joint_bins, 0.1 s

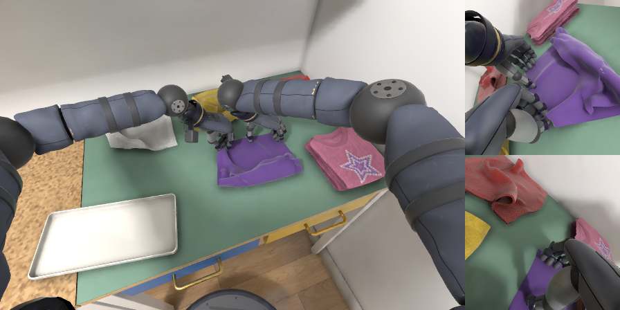R joints 88 -2 -113 60 -109 93 -49, 618 -47 817, 0 -1 -100, 41 -91 1, 62, tips 15 8 124, 21 86 125, 4 85 125, -13 86 122, -28 88 109. L joints 74 38 -89 90 89 -44 -19, 563 78 815, 1 -1 -100, -40 91 -1, 0, tips 16 -46 121, 22 -58 125, 4 -52 123, -13 -52 122, -28 -53 109. Torso joints 637. Base. Head 5 52. Camera 125 7 1342, 61 5 -79, 9 -100 0

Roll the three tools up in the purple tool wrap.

127 128 128 127 128 127 128 165 128 128 128 128 128 128 128 128 128 128 128 128 128 128 128 128 128 128 128 128 128 128 0 128 128 128 128 128 128 128 128 128 128 128 128 128 128 128 128 128 128 128 128 128
